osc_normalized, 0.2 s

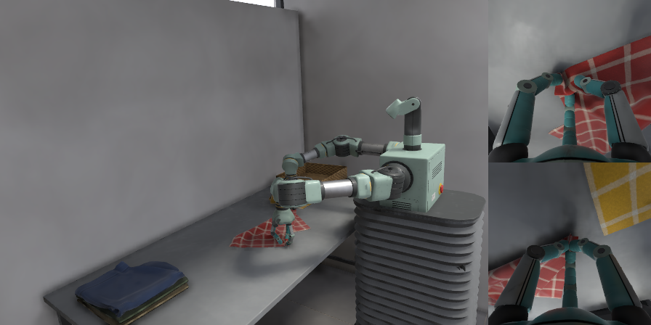R 602 -1 811, 0 0 -100, -86 -52 0, 1, tips 0 -9 146, 7 3 145, -7 6 146. L 442 315 796, 1 0 -100, 74 68 0, 25, tips 0 17 147, 18 -10 146, -20 -12 147. Base. Camera -368 1459 1492, 64 -73 -24, -76 -64 -8

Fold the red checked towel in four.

[0.000, 0.000, 0.000, 0.000, 0.000, 0.000, 0.38, 0.000, 0.000, 0.000, 0.000, 0.000, 0.000, 0.000, 0.000, 0.000, 0.004, -0.003, 0.008, 0.000, 0.000, 0.000, 0.77, 0.000, -0.019, 0.000, -0.013, 0.008, 0.001, 0.010, 0.009, 0.001, 0.000, 0.000, 0.000]
